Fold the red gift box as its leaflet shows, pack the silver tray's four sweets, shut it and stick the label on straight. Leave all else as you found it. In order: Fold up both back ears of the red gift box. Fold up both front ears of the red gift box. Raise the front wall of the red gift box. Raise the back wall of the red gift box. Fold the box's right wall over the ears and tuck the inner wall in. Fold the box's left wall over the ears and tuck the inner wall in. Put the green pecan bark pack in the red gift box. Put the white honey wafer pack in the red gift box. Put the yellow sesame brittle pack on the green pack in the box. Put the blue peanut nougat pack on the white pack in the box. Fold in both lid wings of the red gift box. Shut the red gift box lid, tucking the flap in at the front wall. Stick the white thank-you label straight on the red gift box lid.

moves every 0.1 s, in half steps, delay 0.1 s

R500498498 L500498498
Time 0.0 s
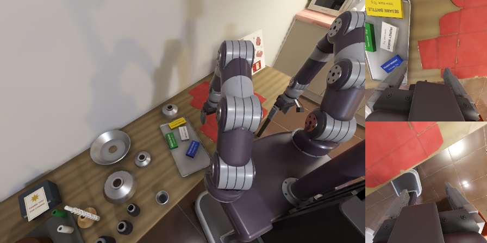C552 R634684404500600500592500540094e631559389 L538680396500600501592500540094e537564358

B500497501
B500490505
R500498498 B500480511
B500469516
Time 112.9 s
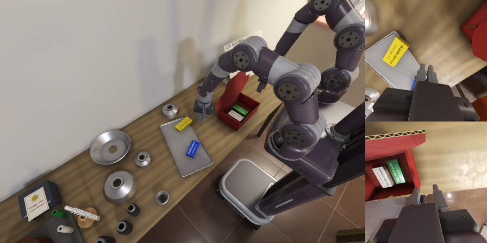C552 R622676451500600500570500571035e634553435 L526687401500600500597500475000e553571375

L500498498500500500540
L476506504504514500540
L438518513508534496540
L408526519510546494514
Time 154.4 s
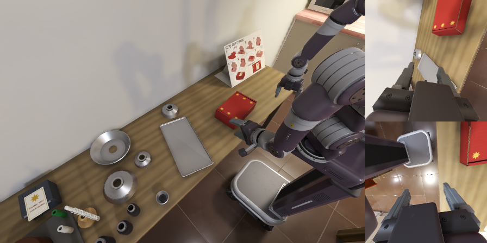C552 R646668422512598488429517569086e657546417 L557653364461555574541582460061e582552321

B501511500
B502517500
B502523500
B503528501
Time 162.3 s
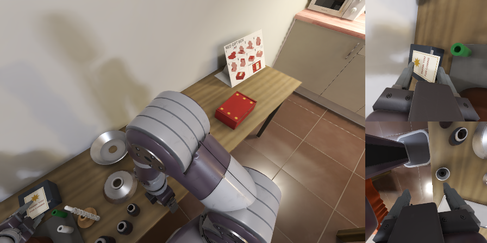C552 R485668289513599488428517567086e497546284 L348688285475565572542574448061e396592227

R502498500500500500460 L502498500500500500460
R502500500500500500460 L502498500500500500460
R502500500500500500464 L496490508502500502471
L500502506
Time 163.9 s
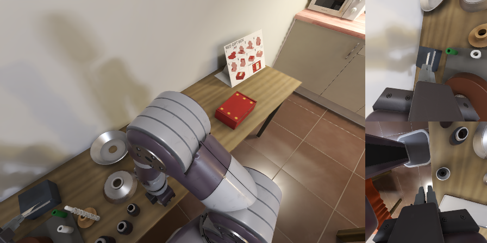C552 R485668289513598488428518567009e497546284 L361662269476568569546571447000e409561214

L607468403496500492500
L611470406498498492500
L611472408500498494500
L609472413502496498500
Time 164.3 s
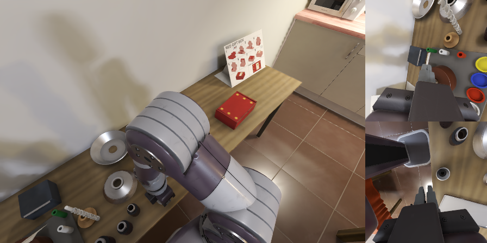C552 R485668289513598488428518567009e497546284 L382655249477570568550568447000e421549202

L597476421504494502500
L579480427504492506500
L551484437504492510500
L529486448504490512500
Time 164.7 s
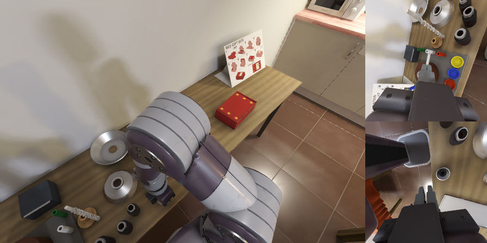C552 R486668289513598488428517567009e497546284 L399650232471567568551571451000e433544192

L514492470502494510500
L506498490500498504500
hold
hold
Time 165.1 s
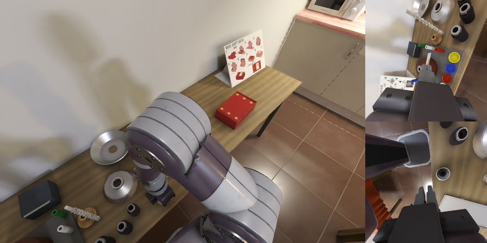C552 R486668289513598488428517567009e497546284 L401649227465564568548575454000e435544189

hold
B500497500
B499492500
B498486500
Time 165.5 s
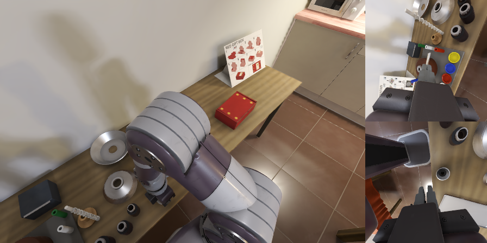C552 R486668289513598488428517567009e498546285 L402649227466564568549574454000e436544190

B497480500
B497474500
B497469500
B496463500
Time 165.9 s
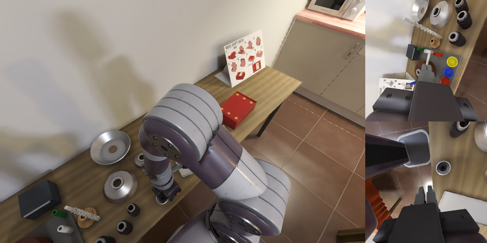C552 R493668295513598488428517567009e506546291 L409649233465565568549574454000e444544197

B495458499
B494453499
B494449500
B493445500
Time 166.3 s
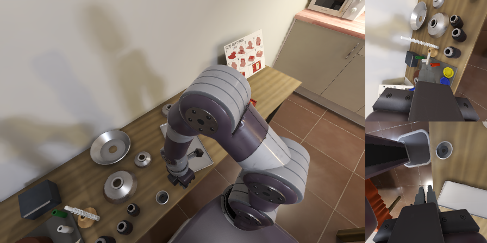C552 R507668307513598488428517567009e520546304 L422649245466565568549574454000e458544209

B493440500
B493436499
B492434499
B492431499
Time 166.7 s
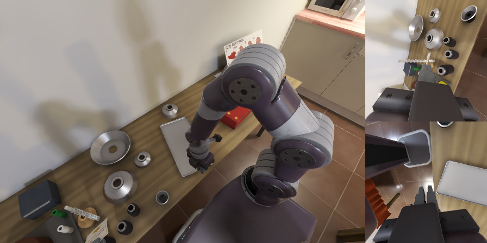C552 R526668323513598488428517567009e541546321 L442649261466565568548574454000e478544226

B491428500
B491427500
B491425500
B491424499
